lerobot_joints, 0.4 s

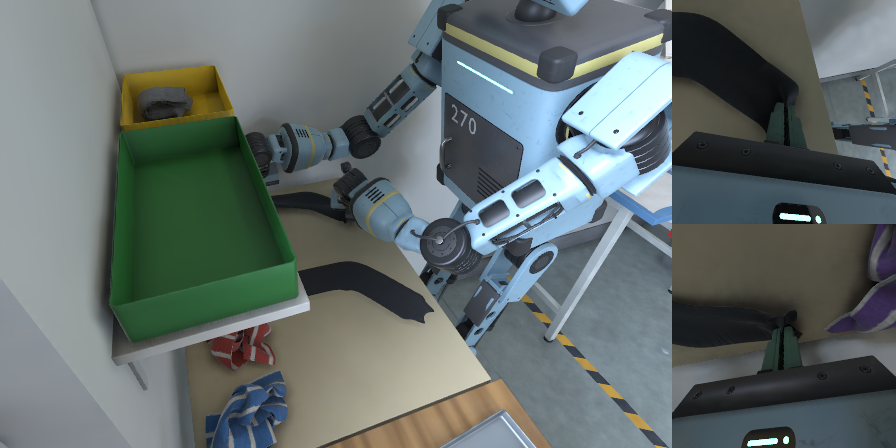R joints 43 15 -11 72 -1 -102 92, 516 -381 816, -1 -33 -95, 100 -1 0, 3. L joints 55 -8 -83 73 66 -61 137, 277 -226 810, -25 -52 -82, -91 42 1, 3. Torso joints 502. Base. Camera 669 622 1553, -29 -71 -65, -93 36 1
{"right_j1.pos": 42.7, "right_j2.pos": 14.9, "right_j3.pos": -10.8, "right_j4.pos": 71.6, "right_j5.pos": -0.8, "right_j6.pos": -102.2, "right_j7.pos": 92.1, "right_grip.pos": 3, "left_j1.pos": 55.3, "left_j2.pos": -7.8, "left_j3.pos": -82.6, "left_j4.pos": 72.6, "left_j5.pos": 66.2, "left_j6.pos": -61.0, "left_j7.pos": 136.6, "left_grip.pos": 3, "t1.pos": 502.2, "forward.pos": 0.0, "left.pos": 0.0, "turn_left.pos": 0.0}

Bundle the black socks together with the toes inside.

{"right_j1.pos": 42.5, "right_j2.pos": 13.3, "right_j3.pos": -11.3, "right_j4.pos": 76.2, "right_j5.pos": -1.7, "right_j6.pos": -106.5, "right_j7.pos": 93.3, "right_grip.pos": 1, "left_j1.pos": 55.6, "left_j2.pos": -1.7, "left_j3.pos": -81.7, "left_j4.pos": 82.3, "left_j5.pos": 65.7, "left_j6.pos": -63.6, "left_j7.pos": 140.0, "left_grip.pos": 0, "t1.pos": 502.3, "forward.pos": 0.0, "left.pos": 0.0, "turn_left.pos": 0.0}
